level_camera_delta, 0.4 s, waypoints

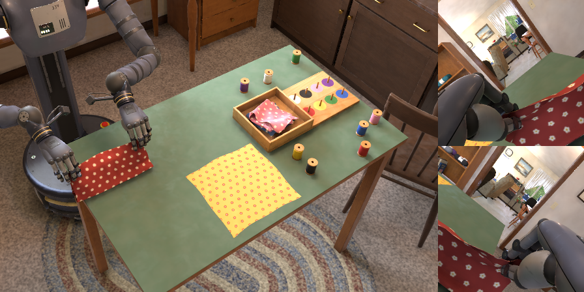R -388 1210 923, 35 86 -37, 60 -51 -62, 0, tips 15 41 125, 25 49 125, 5 50 127, -12 47 122, -28 49 110. L -214 1211 1049, 24 86 -45, -40 51 76, 0, tips 15 -42 125, 23 -51 126, 3 -49 126, -12 -47 122, -28 -49 110. Base. Camera 1310, 3 75 66, 100 -4 0

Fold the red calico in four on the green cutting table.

R482525523501500500500t503523490i495488495m500491495 L483526523501500500500t502476490i496516494m501506497r500499500 B500500500
